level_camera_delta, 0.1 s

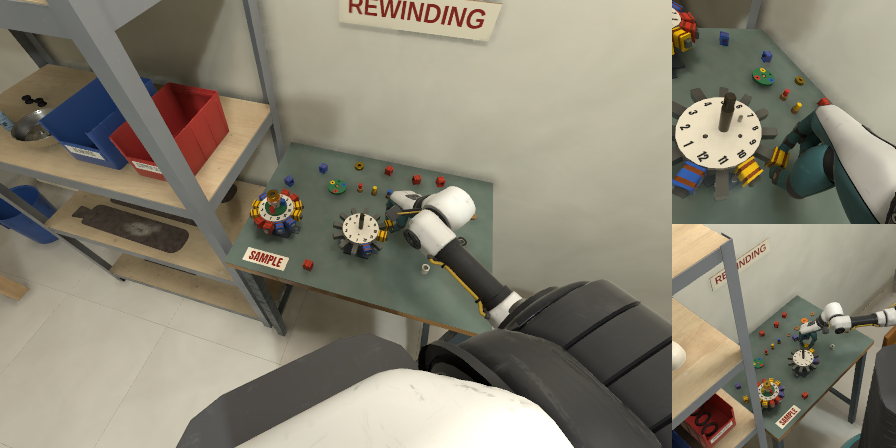R 139 646 446, -19 98 -1, -22 -3 98, 7, tips 15 32 124, 15 63 125, 7 45 63, -10 43 56, -22 42 51. Base. Head -25 55. Camera 1529, 0 82 57, 100 0 0

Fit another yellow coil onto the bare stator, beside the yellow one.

R494500499500500500503t500497500i500503500m500500501r500499500l500500500 B500500500 E500500
